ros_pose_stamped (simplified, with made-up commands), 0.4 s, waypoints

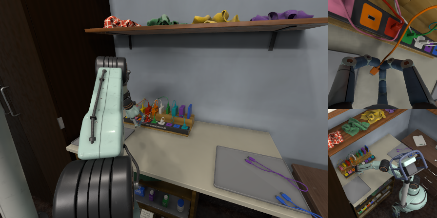R 602 293 64, 34 -26 -90, -20 -96 20, 4, tips 0 -14 132, 0 2 132, -12 7 132. Base. Camera -150 -185 551, 85 35 -40, 38 -93 0
pose: {position: {x: 0.6020, y: 0.2934, z: 0.0640}, orientation: {x: 0.972, y: -0.080, z: 0.187, w: 0.116}}
gripper: {position: 0.0038}
thumb: {thumb_x: 0.0000, thumb_y: -0.0141, thumb_z: 0.1320}
index: {index_x: -0.0002, index_y: 0.0018, index_z: 0.1316}
middle: {middle_x: -0.0117, middle_y: 0.0074, middle_z: 0.1318}
base: {forward: 0.0000, left: 0.0000, turn_left: 0.000}

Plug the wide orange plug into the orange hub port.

pose: {position: {x: 0.6064, y: 0.3070, z: 0.1120}, orientation: {x: 0.979, y: 0.013, z: 0.193, w: -0.071}}
gripper: {position: 0.0000}
thumb: {thumb_x: 0.0000, thumb_y: -0.0077, thumb_z: 0.1287}
index: {index_x: -0.0069, index_y: -0.0039, index_z: 0.1254}
middle: {middle_x: -0.0046, middle_y: 0.0029, middle_z: 0.1266}
base: {forward: 0.0000, left: 0.0001, turn_left: 0.000}
